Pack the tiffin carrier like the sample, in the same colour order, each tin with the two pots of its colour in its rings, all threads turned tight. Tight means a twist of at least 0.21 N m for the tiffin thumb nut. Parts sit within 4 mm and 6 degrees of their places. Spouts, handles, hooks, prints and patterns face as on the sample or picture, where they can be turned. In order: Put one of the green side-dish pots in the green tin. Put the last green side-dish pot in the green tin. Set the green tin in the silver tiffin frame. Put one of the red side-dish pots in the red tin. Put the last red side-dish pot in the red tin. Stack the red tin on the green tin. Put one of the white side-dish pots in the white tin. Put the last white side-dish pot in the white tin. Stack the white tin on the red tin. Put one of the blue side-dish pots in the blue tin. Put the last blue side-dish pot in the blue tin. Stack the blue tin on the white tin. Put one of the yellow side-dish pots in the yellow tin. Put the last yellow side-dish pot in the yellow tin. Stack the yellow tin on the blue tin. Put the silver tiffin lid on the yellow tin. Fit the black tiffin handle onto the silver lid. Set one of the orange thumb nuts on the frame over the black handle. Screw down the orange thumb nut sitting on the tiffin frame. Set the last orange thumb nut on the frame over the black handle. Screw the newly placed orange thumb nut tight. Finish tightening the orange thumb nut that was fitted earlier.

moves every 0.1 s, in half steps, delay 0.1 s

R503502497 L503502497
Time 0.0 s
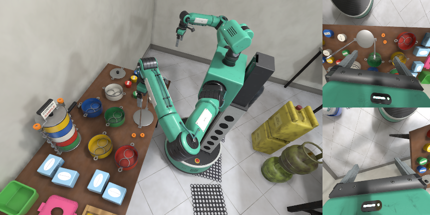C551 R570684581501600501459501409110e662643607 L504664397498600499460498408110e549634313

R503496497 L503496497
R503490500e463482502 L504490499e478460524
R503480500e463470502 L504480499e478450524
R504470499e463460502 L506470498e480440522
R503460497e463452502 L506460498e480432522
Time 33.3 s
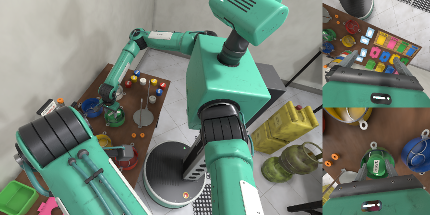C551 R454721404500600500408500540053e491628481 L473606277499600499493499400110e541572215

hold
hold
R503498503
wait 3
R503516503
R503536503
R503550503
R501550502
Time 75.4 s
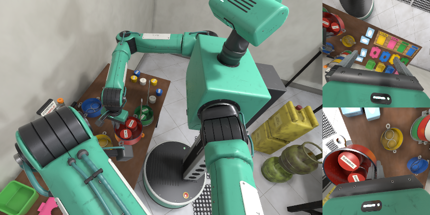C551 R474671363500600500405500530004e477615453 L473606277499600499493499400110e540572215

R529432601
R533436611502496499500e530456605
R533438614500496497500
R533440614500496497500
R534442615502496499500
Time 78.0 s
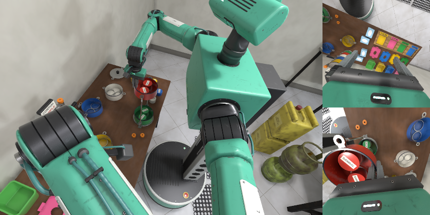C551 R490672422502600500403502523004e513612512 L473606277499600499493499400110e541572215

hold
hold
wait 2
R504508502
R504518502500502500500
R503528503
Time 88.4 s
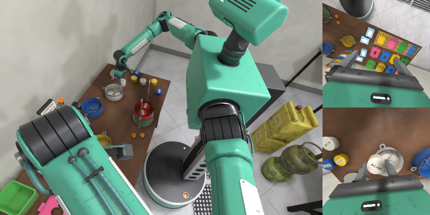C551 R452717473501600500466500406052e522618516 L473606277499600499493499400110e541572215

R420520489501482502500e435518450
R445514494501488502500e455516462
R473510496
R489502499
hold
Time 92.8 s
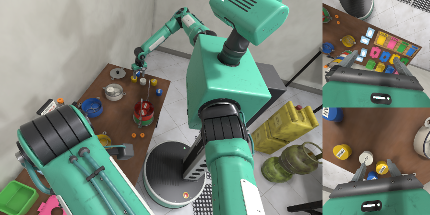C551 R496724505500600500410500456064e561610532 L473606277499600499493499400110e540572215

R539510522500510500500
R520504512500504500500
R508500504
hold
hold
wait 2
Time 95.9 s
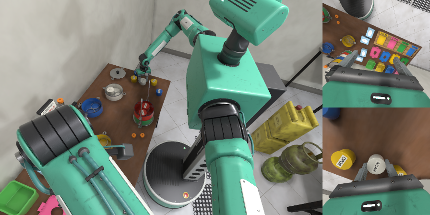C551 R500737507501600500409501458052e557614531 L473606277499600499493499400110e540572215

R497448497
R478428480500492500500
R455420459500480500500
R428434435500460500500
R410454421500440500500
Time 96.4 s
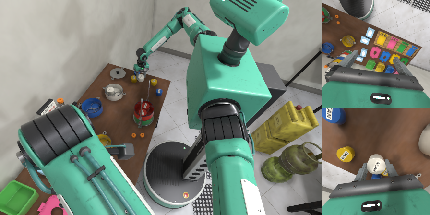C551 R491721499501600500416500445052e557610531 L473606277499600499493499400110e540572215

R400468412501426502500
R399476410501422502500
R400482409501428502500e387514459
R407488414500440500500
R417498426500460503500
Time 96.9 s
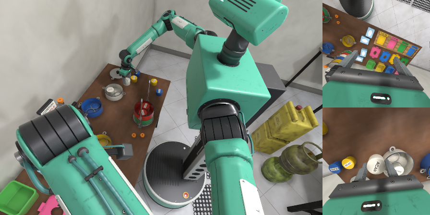C551 R462716474501600500469500405052e531615522 L473606277499600499493499400110e540572215

R433510439498480501500
R457520461500492500500
R478522480
R494516492
hold
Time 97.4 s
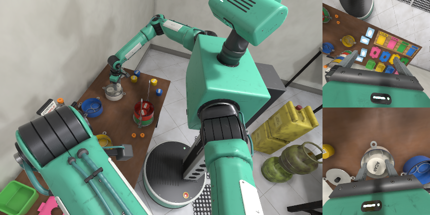C551 R454721466501600500475500403052e519619514 L473606277499600499493499400110e541572215

hold
hold
hold
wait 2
R503498503
hold
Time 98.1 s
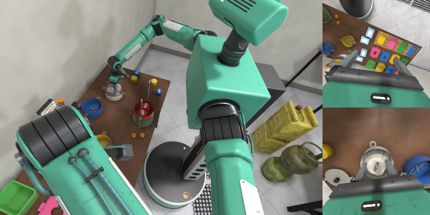C551 R454721466500600500475500403052e519619514 L473606277499600499493499400110e541572215

hold
hold
R504516502
R507536502
R507550502
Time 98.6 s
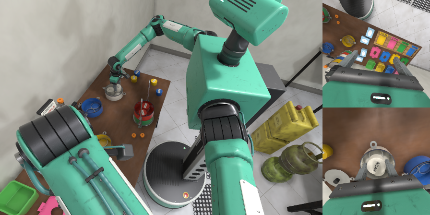C551 R455726467501600500475500403052e518621513 L473606277499600499493499400110e541572215

R503550503
R503542500
R503530500
R503522500
R502516499
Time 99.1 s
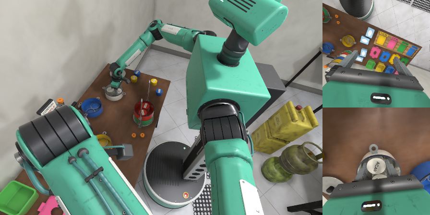C551 R455735467501600500475500403052e517626511 L473606277499600499493499400110e541572215

R502510499
hold
hold
R503498503500500500512
R503494503
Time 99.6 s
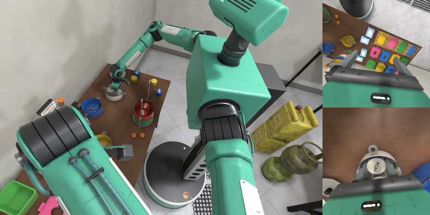C551 R455736467501600500475500403061e517627510 L473606277499600499493499400110e541572215

R501478502
R502458499
R499432496
R495418491
R477428472e479468494
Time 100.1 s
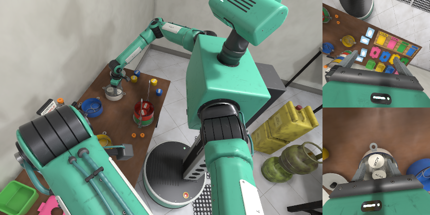C551 R454723466500600500475500403064e519621513 L473606277499600499493499400110e541572215

R460452452e456484472
R452486446
R457512452
R472522463
R484516477
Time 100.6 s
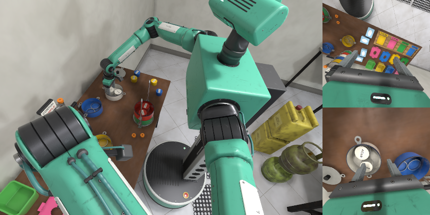C551 R444721454501600500475501403064e508622505 L473606277499600499493499400110e541572215

R494506490
R499500498
hold
hold
hold
R503524500500500500460
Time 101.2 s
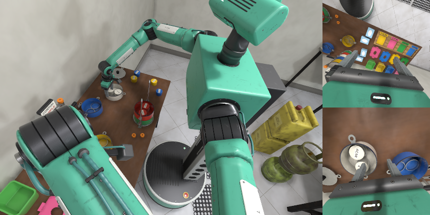C551 R442722453501600500475500403064e507623503 L473606277499600499493499400110e541572215

R503548500500500500460
R503564500500500500471
R500562500
R501552502
R503534500
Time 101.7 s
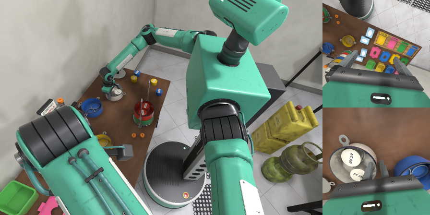C551 R442737453501600500475501403021e505630499 L473606277499600499493499400110e541572215

R501516502
hold
hold
hold
R503498500500500500492
hold
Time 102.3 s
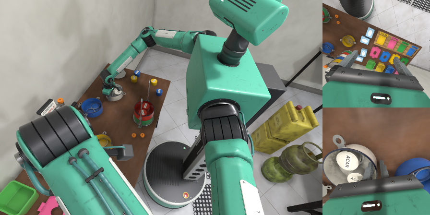C551 R442738453501600500475501403013e505632498 L473606277499600499493499400110e541572215

hold
R501498502500500500495
hold
R500498500500500500497
hold
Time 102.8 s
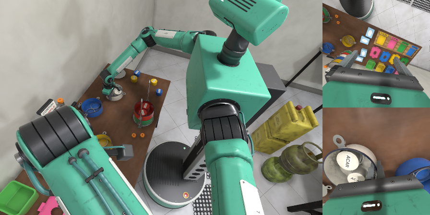C551 R442738453501600500475501403004e505632498 L473606277499600499493499400110e541572215

R503498500
R503488500
R503468500
R501444502
R501428502
R501420502500500500500
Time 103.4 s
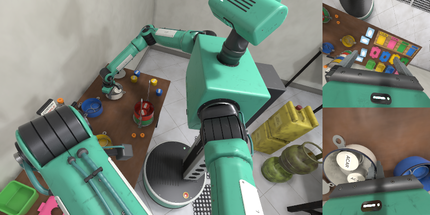C551 R442731453501600500475500403004e506627501 L473606277499600499493499400110e541572215

R503420500
R503420500
R501420502
R501422502e498460510
R503422500
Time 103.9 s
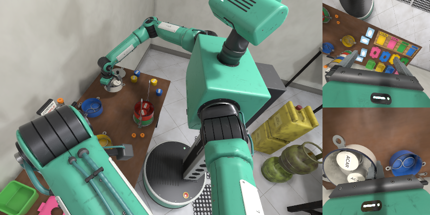C551 R442711453501600500475500403004e509617507 L473606277499600499493499400110e541572215

R504420499
R507422496502502499500
R513422494502510499500
R518422490500522500500
R524426488500532500500
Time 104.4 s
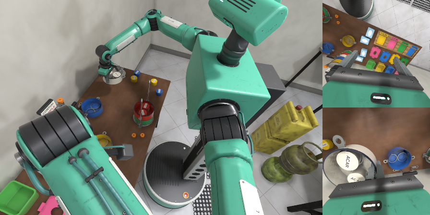C551 R444689452501600500467500406004e512608511 L473606277499600499493499400110e541572215

R527432485500538500500
R527438483502540499500
R530446483502540499500
R530450483500540500500
R531454481500540500500e503476503
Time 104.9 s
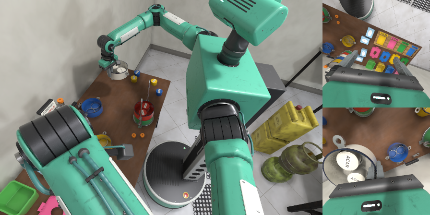C551 R451674447500600499435500424004e515603514 L473606277499600499493499400110e541572215

R534458482502540499500e500478500
R534460482502540499500
R535462479500540500500
R536466480500538500500
R537466479502538499500
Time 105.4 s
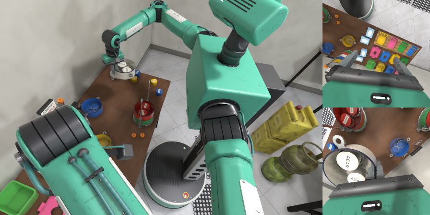C551 R460664442500600500412499452004e517599515 L473606277499600499493499400110e541572215

R538466476500540497500
R538464476499542498500
R540466477500542500500
R545464476502540499500
R546464474500540497500
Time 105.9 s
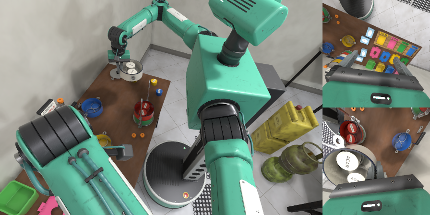C551 R468657436499600500401499484004e517596515 L473606277499600499493499400110e541572215

R550464469499542498500e495482497
R557466465499542498500e492480494
R566478460500536497500e487484490
R572500458500526497500e482496484
R560522463500516500500
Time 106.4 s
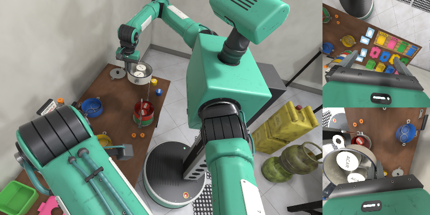C551 R483650427500600500402500519004e515592514 L473606277499600499493499400110e541572215

R540542477
R522548489499502498500
R510542497
R506526500
R503510500
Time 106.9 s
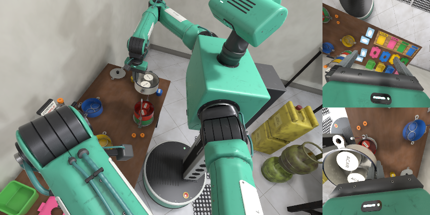C551 R490661423499600500403499524004e513598512 L473606277499600499493499400110e540572215

R503500500
R503498500500500497500
hold
hold
hold
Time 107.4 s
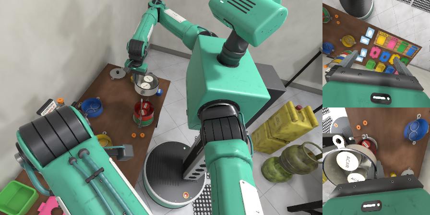C551 R490662423500600500403500524004e512598512 L473606277499600499493499400110e541572215

R501510502499500498500
R501524502499502496500
R501536502
R500538500
R503534500e495512494
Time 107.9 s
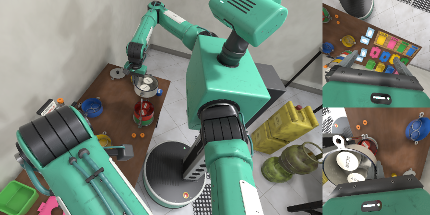C551 R490668423502600500403501525004e512602512 L473606277499600499493499400110e540572215

R503524500499500498500
hold
R504502502
hold
hold
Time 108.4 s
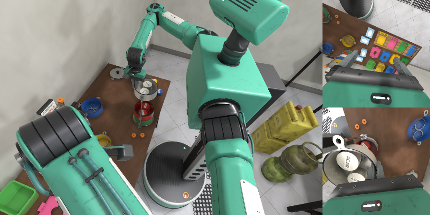C551 R490672423502600500403502525004e512603511 L473606277499600499493499400110e541572215

hold
R503506500
R503516500500500500500
R503528500
R503534500
R503544500
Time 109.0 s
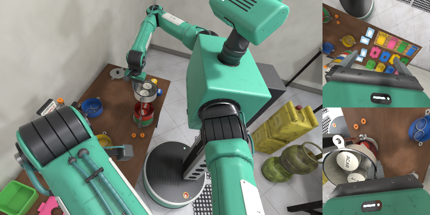C551 R490679423501600500403501525004e511606511 L473606277499600499493499400110e541572215

R504550502
R504554502
R504556502
R503556500e494526490
R501554502e493522488
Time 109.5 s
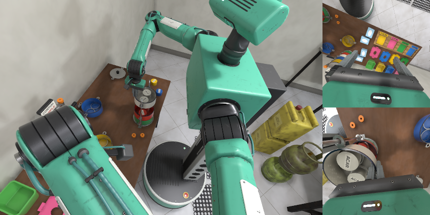C551 R490695423501600500403501525004e511614509 L473606277499600499493499400110e541572215

R501554502
R503554500
R503548500
R504542502
R504532502
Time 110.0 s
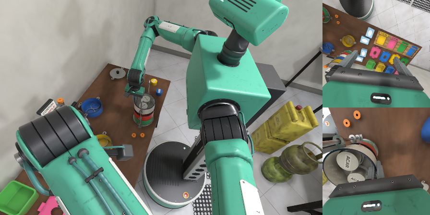C551 R490708423501600500403501525004e510621507 L473606277499600499493499400110e541572215

R503522500
R503508500
R503500500
hold
hold
hold
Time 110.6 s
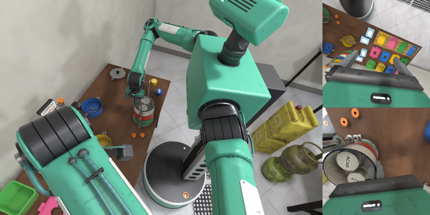C551 R490710423501600500403501525004e510623507 L473606277499600499493499400110e541572215

R503500500500500500540
R503494500500500500540
R503476500500500500540
R501450502500500500535
R503422503e499456511
R503398503e502444514
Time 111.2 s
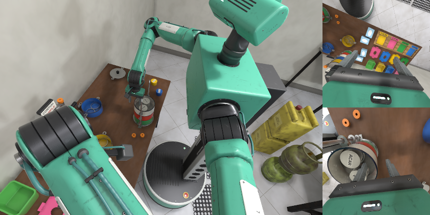C551 R490704423501600500403501525064e511618508 L473606277499600499493499400110e541572215

R501386507e507440518
R501390517e518442524
R497420552500498500500e549452543
R489460587
R487516610500498500500
